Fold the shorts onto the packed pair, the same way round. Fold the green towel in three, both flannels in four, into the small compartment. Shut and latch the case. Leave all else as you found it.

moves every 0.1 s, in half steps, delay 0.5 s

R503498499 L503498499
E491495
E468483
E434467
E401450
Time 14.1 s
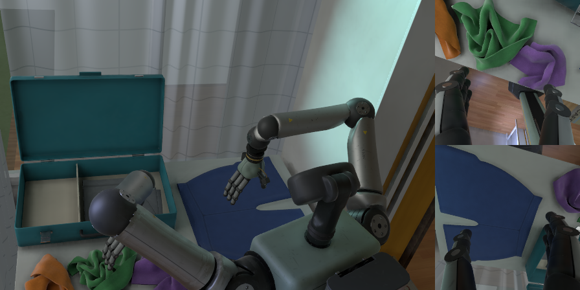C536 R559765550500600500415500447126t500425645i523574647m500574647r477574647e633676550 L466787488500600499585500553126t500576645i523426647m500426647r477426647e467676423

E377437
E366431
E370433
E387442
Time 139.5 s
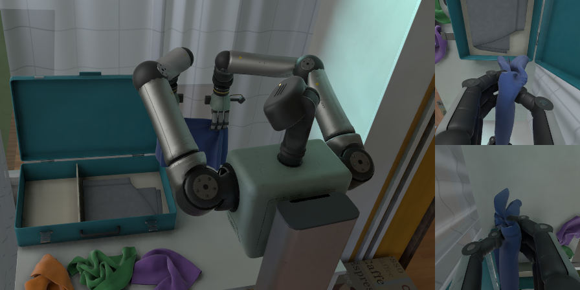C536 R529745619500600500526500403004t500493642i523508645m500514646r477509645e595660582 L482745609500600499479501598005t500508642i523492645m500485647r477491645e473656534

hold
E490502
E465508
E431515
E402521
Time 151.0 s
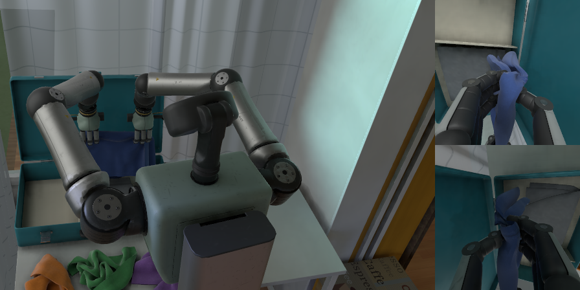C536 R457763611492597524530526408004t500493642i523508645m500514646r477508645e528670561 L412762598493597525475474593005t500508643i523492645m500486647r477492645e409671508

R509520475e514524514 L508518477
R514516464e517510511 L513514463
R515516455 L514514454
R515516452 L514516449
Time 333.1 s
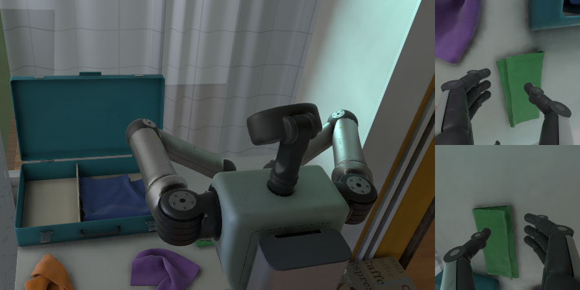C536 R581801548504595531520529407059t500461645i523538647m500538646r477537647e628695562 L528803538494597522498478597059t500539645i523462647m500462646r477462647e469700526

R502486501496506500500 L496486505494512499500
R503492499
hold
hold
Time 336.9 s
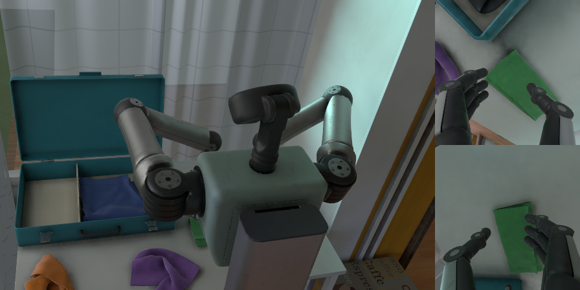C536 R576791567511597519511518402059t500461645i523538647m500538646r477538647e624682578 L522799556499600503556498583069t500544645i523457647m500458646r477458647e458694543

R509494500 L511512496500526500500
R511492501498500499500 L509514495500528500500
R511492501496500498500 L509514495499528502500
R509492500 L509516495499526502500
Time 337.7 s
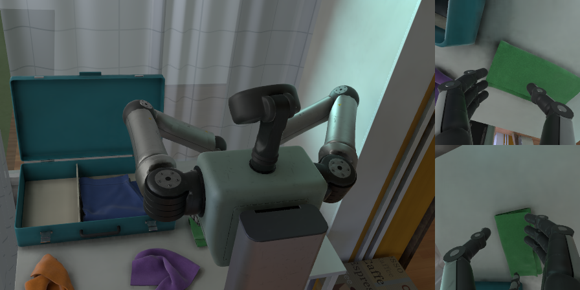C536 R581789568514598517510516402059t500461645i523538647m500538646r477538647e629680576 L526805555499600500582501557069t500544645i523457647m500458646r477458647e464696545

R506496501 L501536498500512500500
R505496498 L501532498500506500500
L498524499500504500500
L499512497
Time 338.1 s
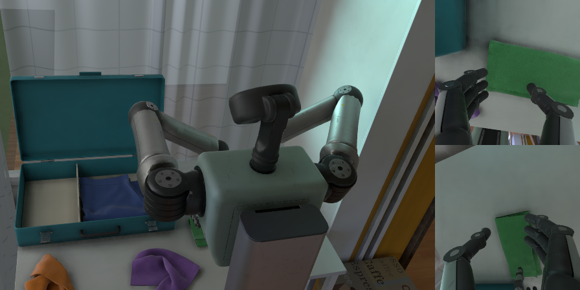C536 R583788568515598515510514401059t500461645i523538647m500538646r477538647e631679575 L528810555498600500593502537069t500544645i523457647m500458646r477458647e468698547

R499498497
L499498497502500501500
hold
hold
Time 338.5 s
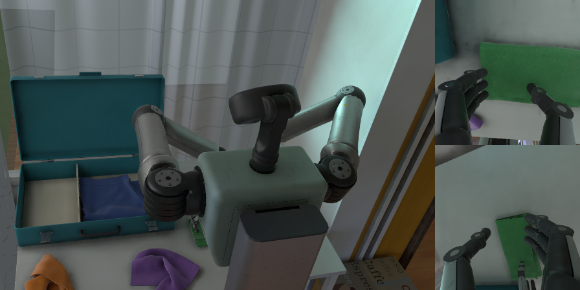C536 R585787569516598515510514401059t500461645i523538647m500538646r477538647e633679575 L529817555498600499596502527069t500544645i523457647m500458646r477458647e471701547

L499506497
L499512497
L497516496
L496514498
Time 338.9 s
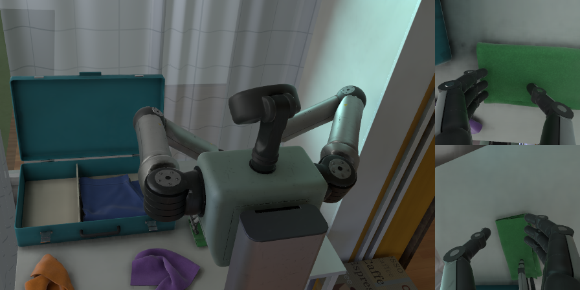C536 R585787569516598515510514401059t500461645i523538647m500538646r477538647e633679575 L529819555498600499597502526069t500544645i523457647m500458646r477458647e472702547

L498508499
hold
Lr500499500
Lt500501500
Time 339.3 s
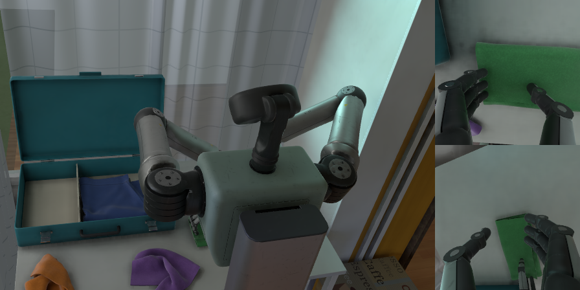C536 R585787569516598515510514401059t500461645i523538647m500538646r477538647e633679575 L529820555497600500597503526069t500544645i523457647m500458646r477458647e472704547

hold
Lm500499501
L499502497i500499500
L499504497
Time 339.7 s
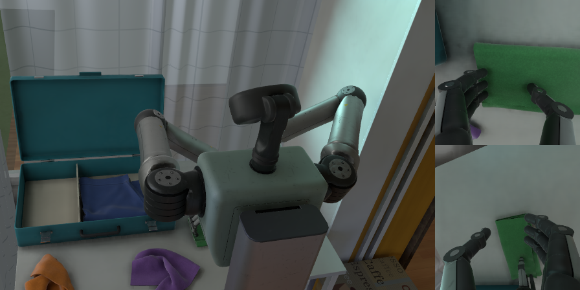C536 R585787569516598515510514401059t500461645i523538647m500538646r477538647e633679575 L529822555497600500597503526069t500544645i523457647m500458646r477457647e472705547

Lm500499500
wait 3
Lt500499500i500502500m500501500r500501500
L499504497t500496500m500502500r500502500
L501504498t500488499i500506500m500506500r500506500
L503502499t500478496i500512499m500511499r500512499
L503504499t500469493i500517498m500517498r500517498
L503504499t500473493i500517498m500517498r500517498
L503502499t500483495i500512498r500513498
L503502499t500497500i500504500m500504500r500504500
L503502499t500509504i500499501m500499501r500499501
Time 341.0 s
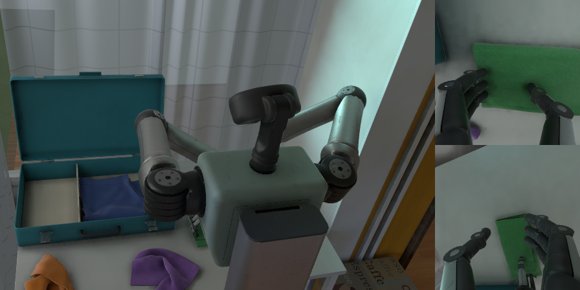C536 R585787569516598515510514401059t500461645i523538647m500538646r477538647e633679575 L529822555497600500597503526066t500542645i523458646m500458647r477458646e473705547

L503500499t500519505i500493502m500493501r500492502
L504500500t500514505i500497502m500497502r500496502
L504502500t500515504i500495502m500495502r500494502
Lt500509503i500499502m500499502r500498502
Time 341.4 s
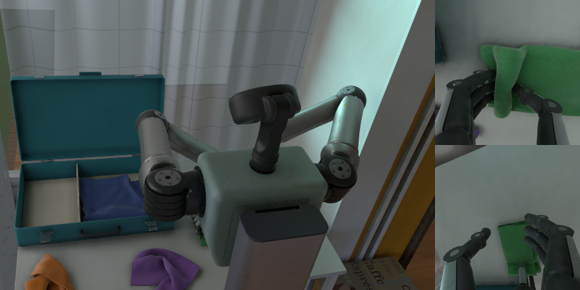C536 R585787569516598515510514401059t500461645i523538647m500538646r477538647e633679575 L530823555497600500597503526022t500515639i523475645m500475645r477475644e474705548

L503504499m500499501
L503504499t500501500i500501500m500501500r500501500
L503504499t500499500
L504504500t500489497i500507498m500507498r500506498
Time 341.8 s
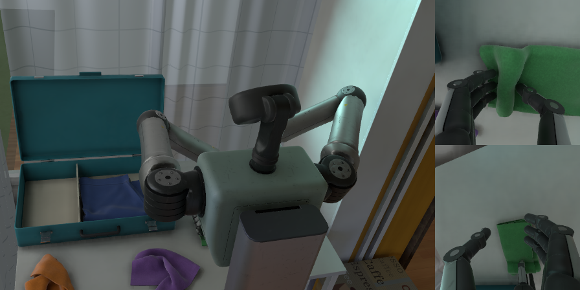C536 R585787569516598515510514401059t500461645i523538647m500538646r477538647e633679575 L531822555497600500597503526036t500526643i523472646m500472646r477473646e474705548

L505504498t500479493i500512497m500512497r500511497
Lt500471489i500516496m500516496r500516496
L504502497t500475490i500514497m500514497r500514497
L503502499t500482492i500512497m500512497r500512497
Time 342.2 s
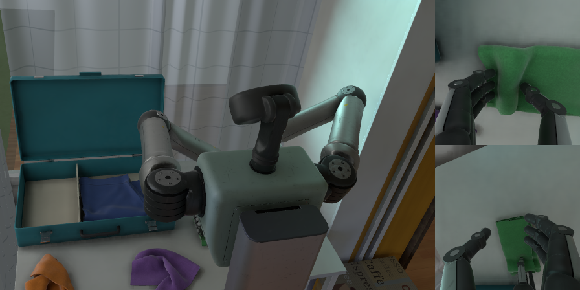C536 R585787569516598515510514401059t500461645i523538647m500538646r477538647e633679575 L531822556497600500597503526043t500532646i523471647m500471647r477471647e475705548

L503502499t500485494i500510497m500512497r500509498
L503502499i500510498r500508499
L505502498t500485494m500512498r500508499
L505504498t500484493i500509498m500513497r500508498
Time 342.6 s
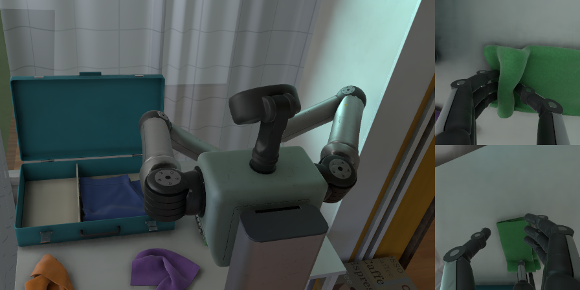C536 R585787569516598515510514401059t500461645i523538647m500538646r477538647e633679575 L532823556497600500597503526018t500516641i523481645m500480644r477480644e476706548

Lt500483492i500510497m500514496r500509497
L504504500m500514496r500509497
Lt500482491i500510497
L505504498m500515496r500509497
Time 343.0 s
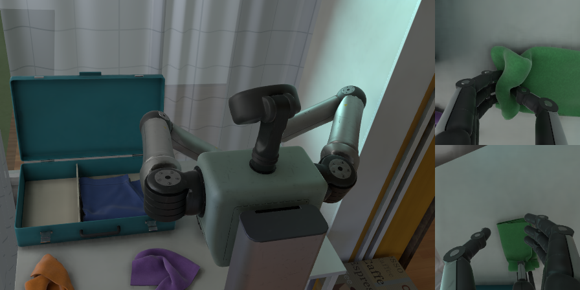C536 R585787569516598515510514401059t500461645i523538647m500538646r477538647e633679575 L533823556497600500597503526011t500511640i523486644m500483644r477487644e477706548

L505504498i500510497
L505504498r500510497
Li500511496
Lt500481490m500515495
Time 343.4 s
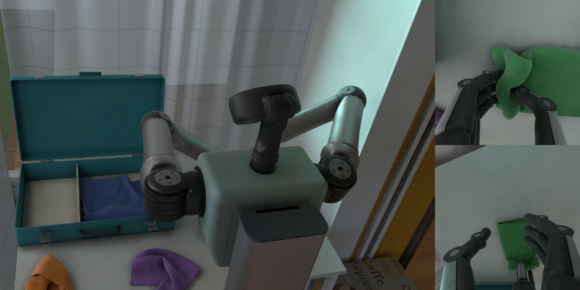C536 R585787569516598515510514401059t500461645i523538647m500538646r477538647e633679575 L534823556497600500597503526010t500511641i523487644m500483645r477487644e477706548

L502504496
hold
hold
hold
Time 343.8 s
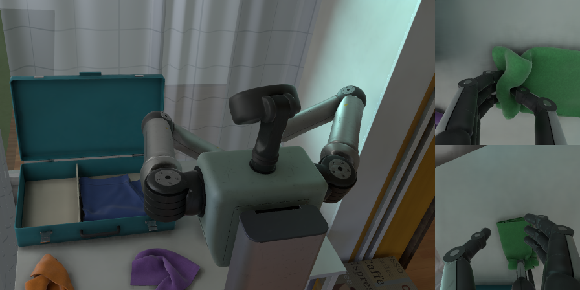C536 R585787569516598515510514401059t500461645i523538647m500538646r477538647e633679575 L534823557497600500597503526010t500511641i523488645m500483646r477488644e478706548

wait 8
L502502496
L502500496
L504496497499500497500
L503494499
L503490499
L503484499502500496500m500515495
L503476499503500495500r500509496
L504466500501500494500
L504458500501500494500
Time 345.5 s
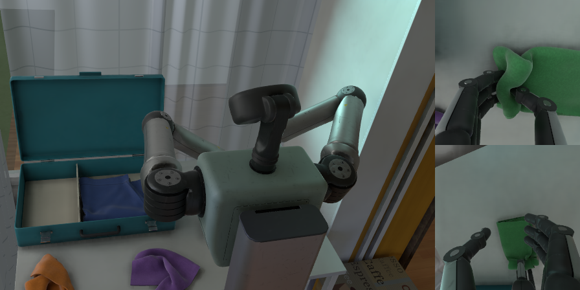C536 R585787569516598515510514401059t500461645i523538647m500538646r477538647e633679575 L535822557497600500597503526010t500511642i523488645m500484646r477489645e478706548

L504456500501500494500
L504450500501500494500
L501448498501500494500m500515495
L498446499
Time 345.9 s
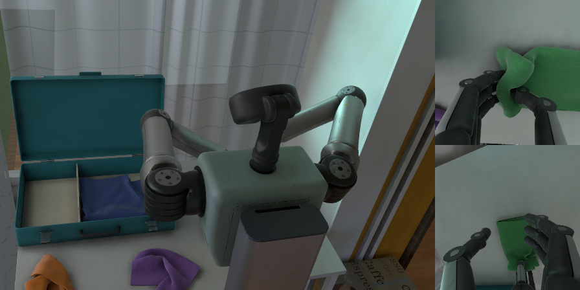C536 R585787569516598515510514401059t500461645i523538647m500538646r477538647e633679575 L536819557499600500597500526010t500511642i523489645m500484646r477489645e476704548

L496444498
L498444499t500480490i500510496
L498444499
L496444498r500509497
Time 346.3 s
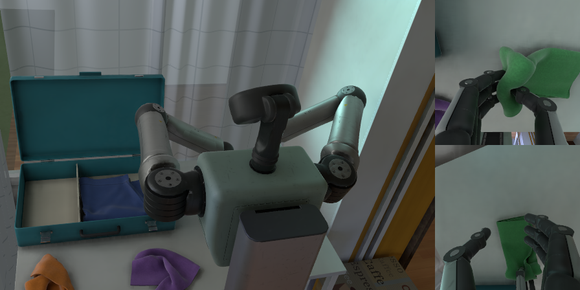C536 R585787569516598515510514401059t500461645i523538647m500538646r477538647e633679575 L537810557504600501596496526010t500511642i523489645m500484646r477489644e472698548

L496444500m500516495
L496446500
L496444498499498502500
L494444499501496503500t500479489i500511496r500509496e500458491
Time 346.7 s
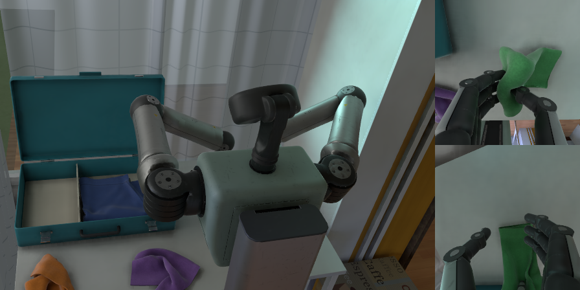C536 R585787569516598515510514401059t500461645i523538647m500538646r477538647e633679575 L537799557506600501596494526010t500512642i523489645m500484646r477489644e469691547

L494444499501494503500
L492444498501492503500r500510496
L487446498502492505500m500516494
L487446500502492505500
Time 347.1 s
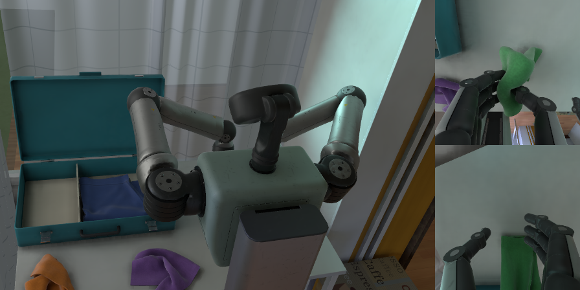C536 R585787569516598515510514401059t500461645i523538647m500538646r477538647e633679575 L536786558506600501596494526010t500512642i523489645m500484646r477490645e467683545

L485446499502490505500e500450482
L483448498503488504500e501442476
L482448500503486504500e498448477
L480448499503482504500e497450474
